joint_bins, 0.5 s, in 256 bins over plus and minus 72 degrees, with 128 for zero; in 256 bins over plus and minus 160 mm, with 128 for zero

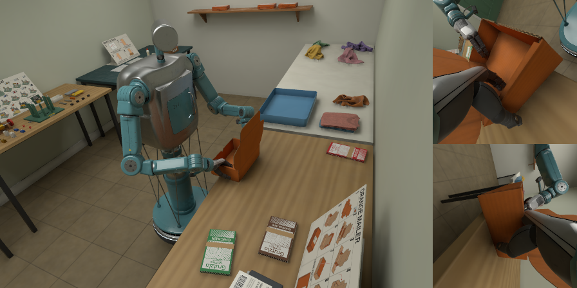R joints 12 30 -29 102 62 -43 -87, 453 -114 784, 60 14 -79, -6 99 13, 5, tips 16 38 123, 21 59 124, 5 58 124. L joints 23 13 -25 96 38 -77 -73, 476 110 786, 36 14 -92, 2 99 16, 75, tips 15 0 124, 20 -90 125, 4 -91 125. Torso joints 317. Base. Camera 978 -1041 1686, -44 71 -55, 87 48 -9

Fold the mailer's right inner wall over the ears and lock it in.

125 127 127 126 128 136 120 1 129 128 128 128 129 128 128 131 130 128 128 128 128 128 128 128 201 128 128 128 128 128 128 128 128 128 128 128 128 128
